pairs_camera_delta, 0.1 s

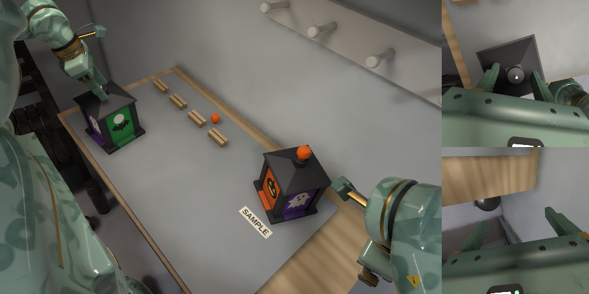R 271 166 473, 34 44 83, 57 -80 19, 110. L -329 -163 784, 26 55 79, 30 73 -61, 60. Base. Camera 695, 6 -65 -76

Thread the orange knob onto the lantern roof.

R: position x=+0 y=+0 z=+0 | L: position x=+1 y=-6 z=-7 | base forward=+0 left=+0 turn_left=+0.0
